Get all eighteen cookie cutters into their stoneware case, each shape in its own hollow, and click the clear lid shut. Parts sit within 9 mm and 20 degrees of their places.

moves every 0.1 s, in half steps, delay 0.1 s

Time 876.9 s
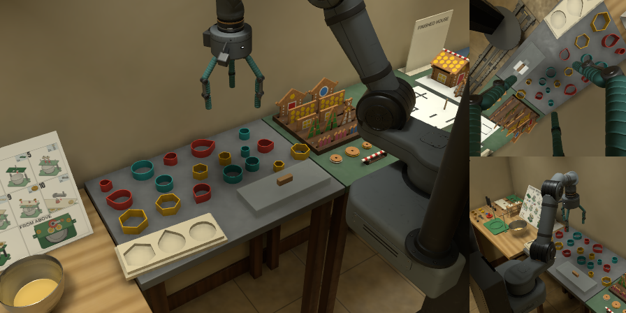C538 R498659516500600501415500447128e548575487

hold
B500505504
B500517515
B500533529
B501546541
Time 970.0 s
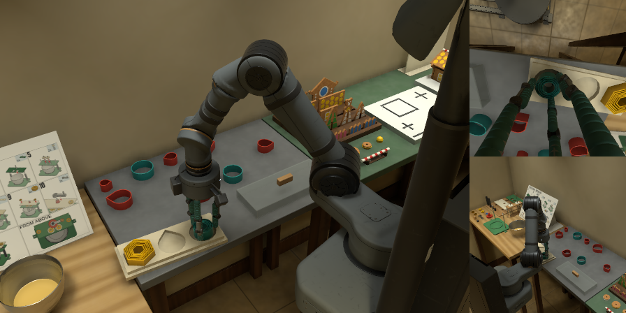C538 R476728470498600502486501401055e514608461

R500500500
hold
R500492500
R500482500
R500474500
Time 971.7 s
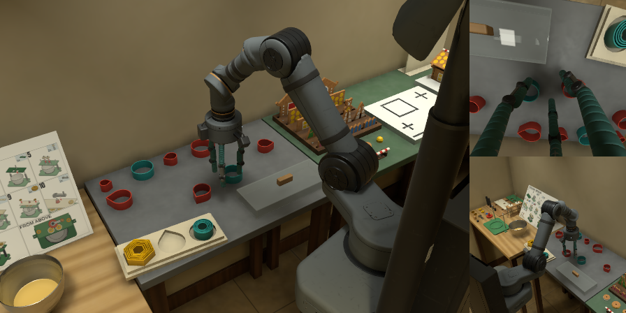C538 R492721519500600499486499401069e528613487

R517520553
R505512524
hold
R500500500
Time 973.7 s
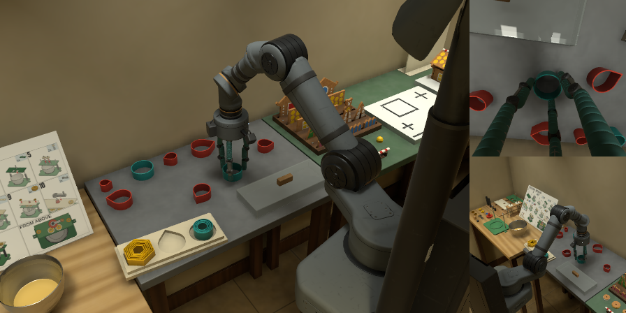C538 R496727532500600500486500401060e529619496

R491456467
R480466434
R468476405
R465484390
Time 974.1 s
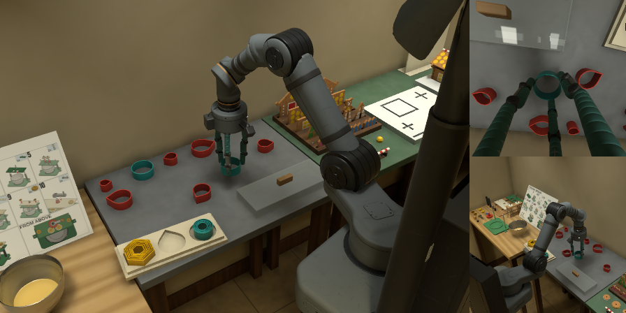C538 R493718522500600500486500401060e529612486

R464490385
R464492384
R464496384
R464498384
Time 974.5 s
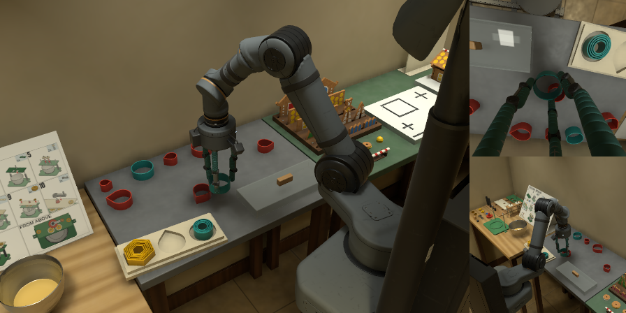C538 R485716498500600501486501401060e525606472

R465502388
R468508397
R475512421
R483514449
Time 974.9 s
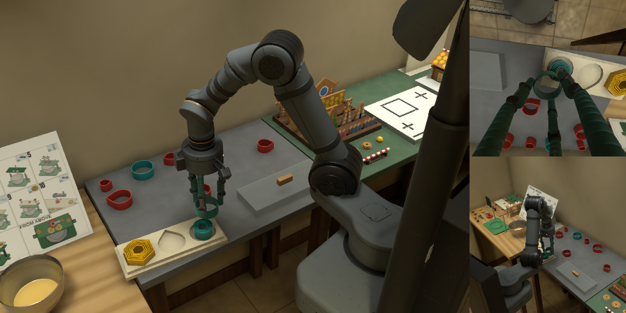C538 R478717474500600501486501401060e520605461

R493510476498500500500
hold
R500500500
hold
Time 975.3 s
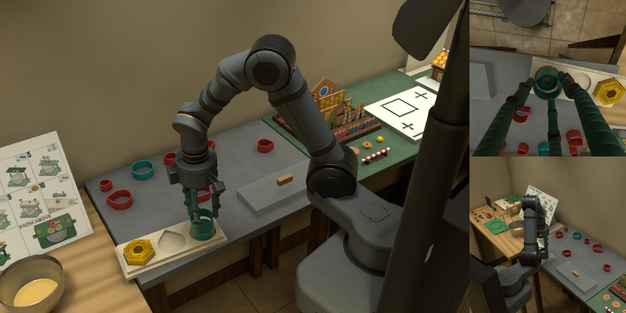C538 R476719470500600500486500401060e518605459

hold
R502506502
R503512503
R503516503e498510508
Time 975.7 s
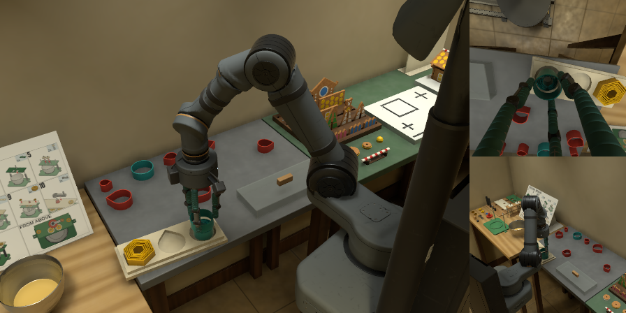C538 R476720470500600500486500401060e518605460

R502516500
R500520500
R500524500
R500524500
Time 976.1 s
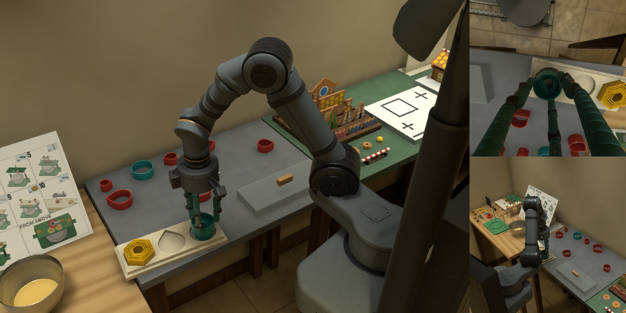C538 R477725470500600500486500401060e516608461

R500520500
R500514500
R500508500500500500509
hold
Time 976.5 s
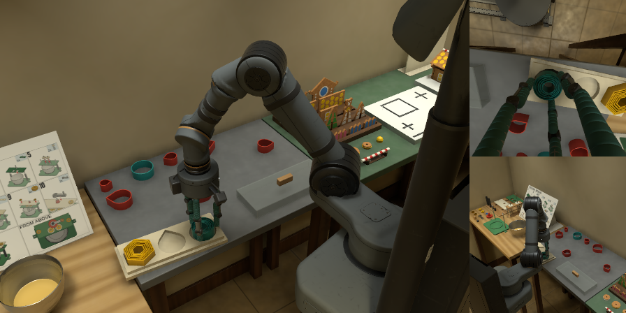C538 R476728470500600500486500401060e514609461

hold
hold
hold
R500492500
R500482500
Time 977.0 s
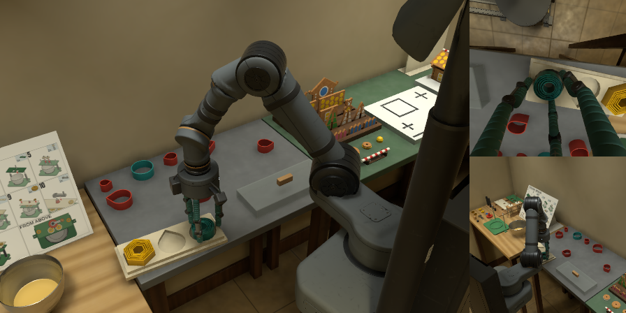C538 R477728470500600500486500401069e514609461

R500474500
R497470503500500500495
R485474523502504502500
R469480546505510505488
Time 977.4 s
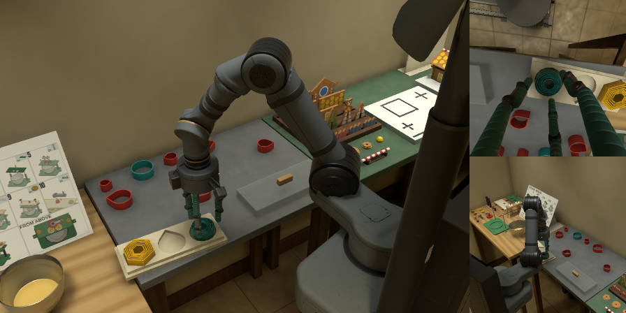C538 R476722471500600500485500401065e517607461

R455486572507516508500
R443490592508518510486
R437494601508520512500
R436496603507520514485
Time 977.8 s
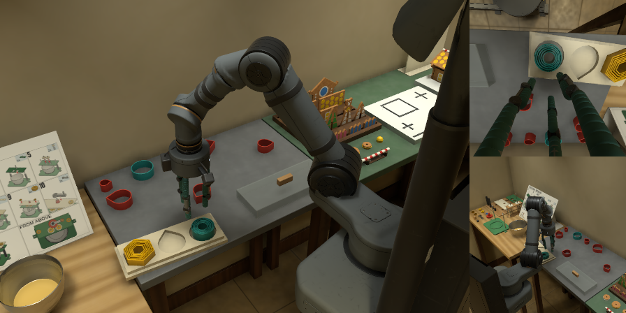C538 R466719487494600505474503404049e514611468

R436498603507520514500
R436498605509520514485
R434500604509520516500
R434502602507520516486
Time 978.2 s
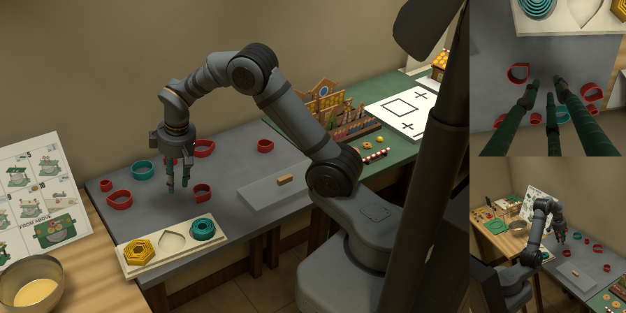C538 R452719510486598511459504409030e508620478

R434504602507520516500
R434506602507520516492
R435510600507520516500
R440512593507518516500
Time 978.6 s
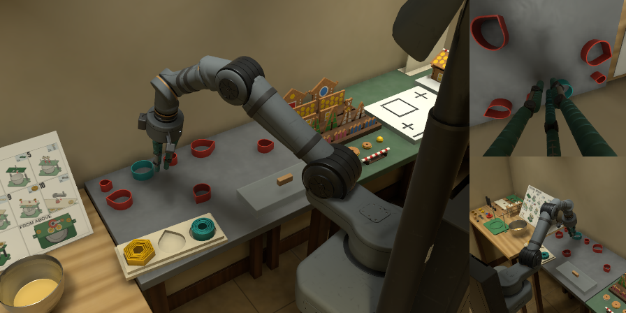C538 R439720531478596517445502416017e500635487

R454516570505512513500
R467516546504508509500
R480508524
hold
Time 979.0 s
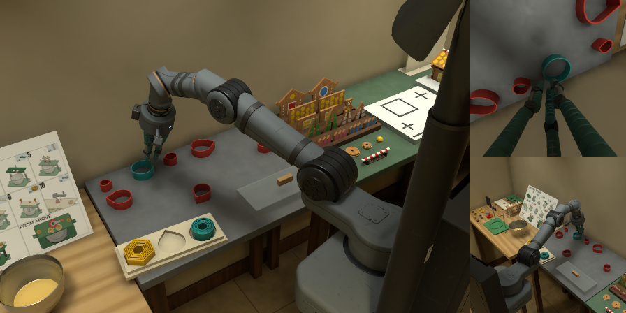C538 R431723545473594521438500422017e496649492

R498500502502500502500
hold
hold
R500512500
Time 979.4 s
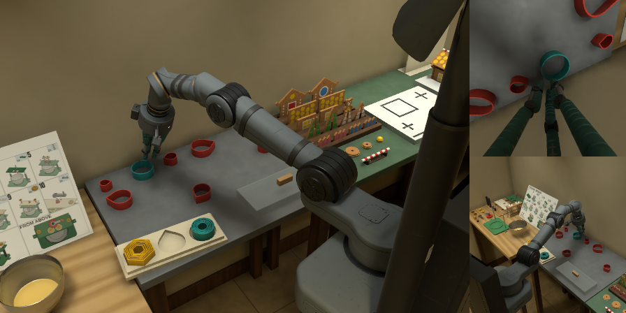C538 R430723545472594522438500422017e496648492

R502524500
R502532500
R500534500
R498528500
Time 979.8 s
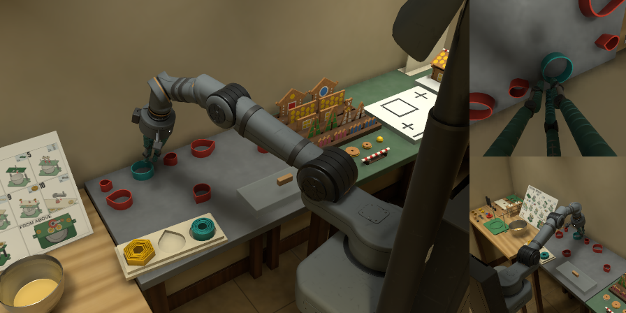C538 R431728545472594522438500422017e496650492

R500520498
R500512498
R500504500
hold
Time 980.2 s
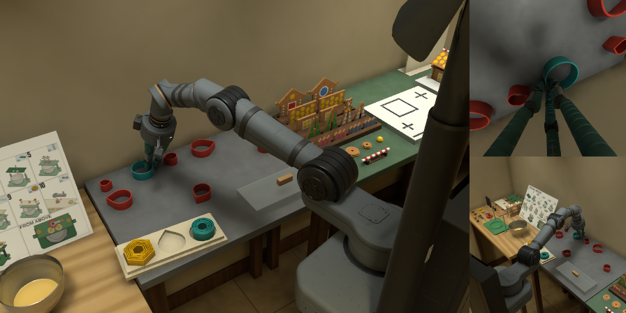C538 R431732545472594522438500421017e496651492

R500498500500500500483
hold
hold
hold
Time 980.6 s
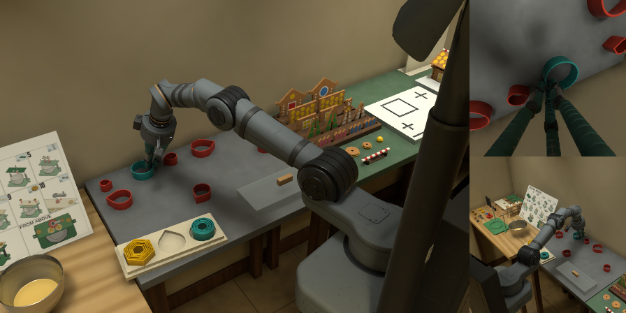C538 R431732545472594522438500421007e496651492

hold
hold
hold
hold
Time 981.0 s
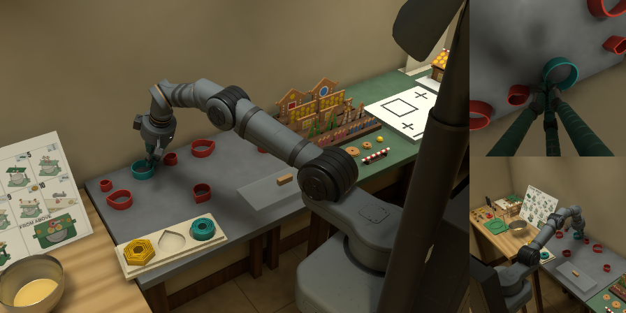C538 R431732545472594522438500421006e496651492

hold
R500496500
R502490498
R516490483
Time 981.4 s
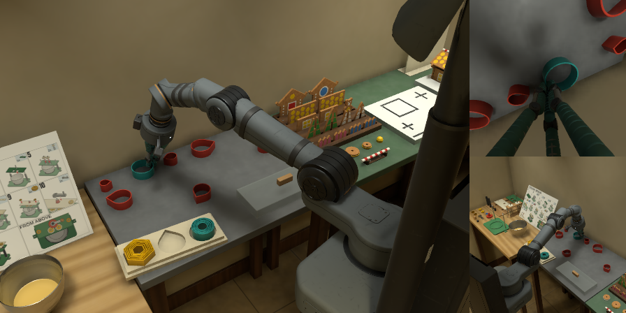C538 R431731545472594522438500421005e496650492

R535496463
R555500445
R568500433
R573502428
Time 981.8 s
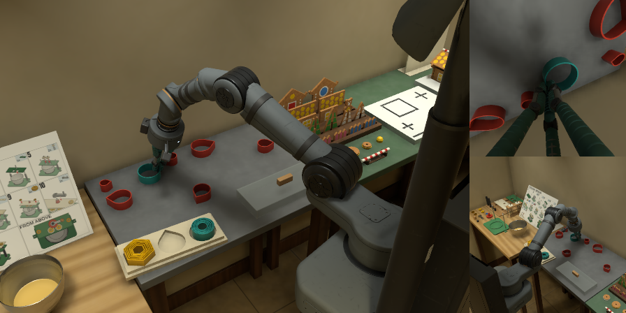C538 R439730536471593523438500421005e501637489

R569504431
R555504445e529460480
R540504460e523476487
R523508480
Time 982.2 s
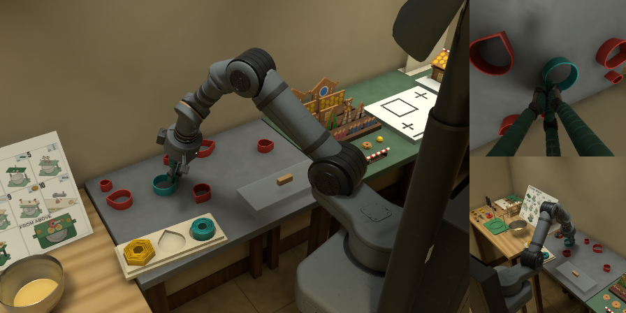C538 R452730522471593522438500421005e510622483

R508512493498500498513
hold
hold
hold
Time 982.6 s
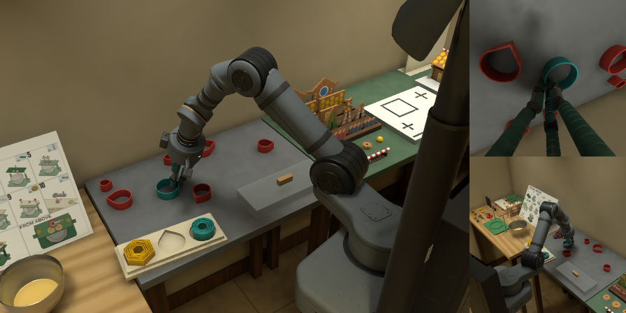C538 R453732521472594522438500421019e510622483

hold
R500490500
R500478498
R502466498
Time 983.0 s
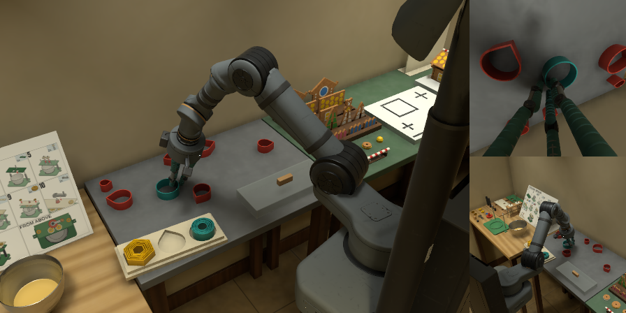C538 R453730522472594522438500421019e510622483

R502464498500500500507
R498474498497500495500
R495486495495500493518
R492494492492500490500
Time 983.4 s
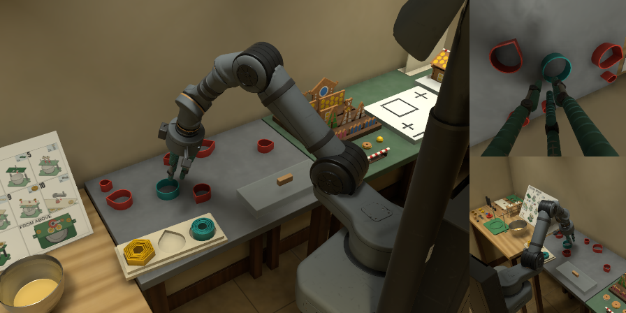C538 R453723521475595520438500421030e512619481

R490498488490500488521
R489498487489500485500
R487498487489500485521
R488500489489500485500
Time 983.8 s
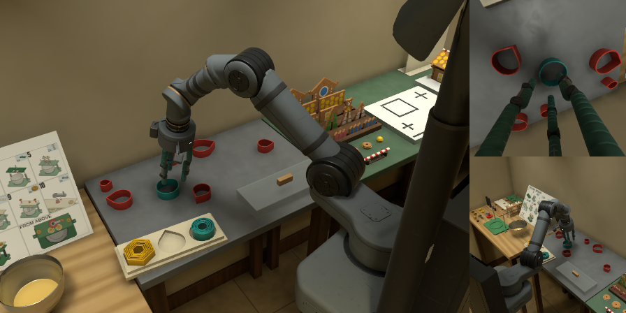C538 R451723518485598512438500422055e506623481

R490502488489500485522
R490502488489500487500
R489502487489500487500
R490506490490500488500
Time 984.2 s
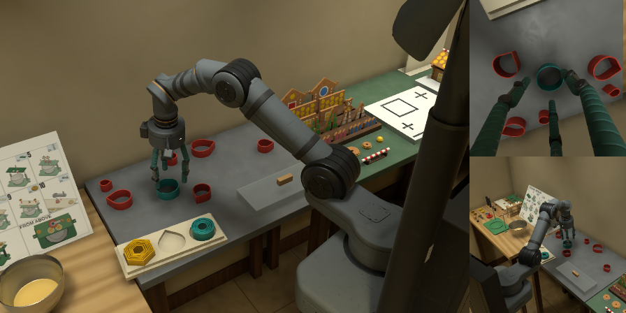C538 R449723516495600504438500422077e499631483

R492508490492500490500
R495506493495500493500
hold
hold
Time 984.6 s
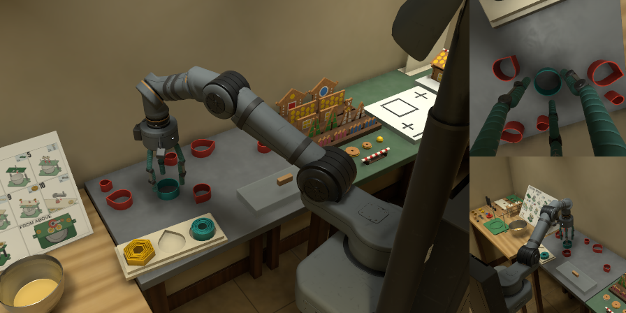C538 R447724514500600500438500422077e495636483

hold
R499506504
R499512506
R499516504
R500516502
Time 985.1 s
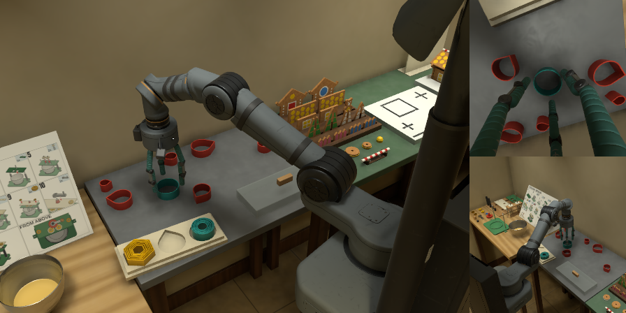C538 R447726515500600500438500422077e495638484

R500518500
R500520500
R500516500
R500512500
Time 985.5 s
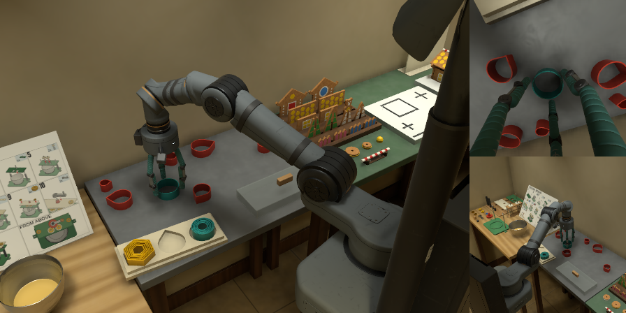C538 R447729515501600500438500422077e494639484

hold
hold
hold
R500500500500500500489
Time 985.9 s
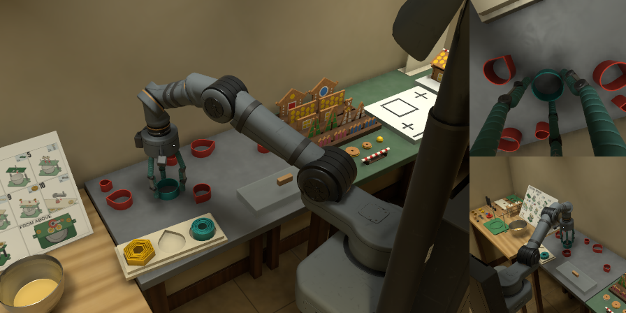C538 R447731515500600500438500422077e494640484

hold
hold
hold
R500494500
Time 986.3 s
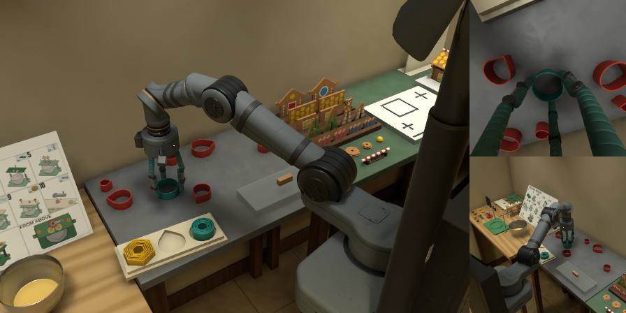C538 R447731515500600500438500422068e494640484

R500482500
R500466500
R500454500
R509454488
